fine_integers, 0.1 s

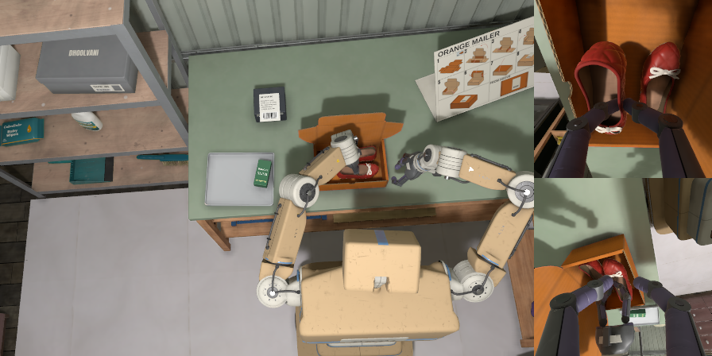R 416 -132 957, 13 36 -93, -94 35 0, 26, tips 0 -21 146, 0 21 147. L 487 -11 859, 2 -23 -97, 100 9 -1, 0, tips 0 7 145, 0 -8 146. Base. Camera -140 165 2620, 32 8 -94, -3 -100 -9
41615,-13195,95663,-16011,23029,3165,2579,0,-2124,14579,0,2116,14677,48716,-1114,85923,19932,21887,-2431,0,0,702,14487,0,-801,14617,0,0,0

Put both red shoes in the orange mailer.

41626,-13203,95634,-16030,23042,3183,2582,0,-2134,14578,0,2127,14672,48785,-1261,82274,19899,21866,-2398,0,0,-514,13882,0,1477,13400,3,-25,-2
